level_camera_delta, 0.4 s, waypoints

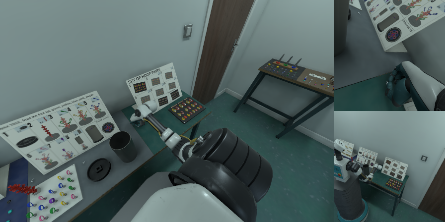R -205 665 464, 0 100 0, -99 0 15, 0, tips 17 40 106, 19 54 108, 6 43 72, -10 41 64, -21 39 58. Base. Head -48 47. Camera 664, 0 74 68, 100 0 0

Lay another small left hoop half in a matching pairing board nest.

R529500496500475500501t501501500i500498499m500500498r500500498l500501498 B500500500
